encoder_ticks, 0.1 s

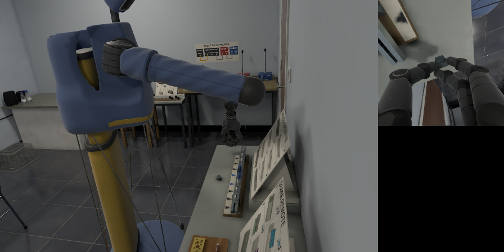R joints 74 24 -101 108 -66 -19 33, 605 52 59, 2 18 -98, -73 67 11, 7, tips 0 -22 174, 15 21 179, -15 -6 171. Torso joints 837. Base. Camera 273 -1456 798, 5 93 -37, 99 -9 -10
2888,2318,895,3280,1293,1828,2423,7,0,-22,174,15,21,179,-15,-6,171,837,0,0,2048

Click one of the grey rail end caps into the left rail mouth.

2916,2334,900,3230,1296,1902,2349,0,0,-1,166,15,-9,167,-15,-9,169,837,0,0,2048
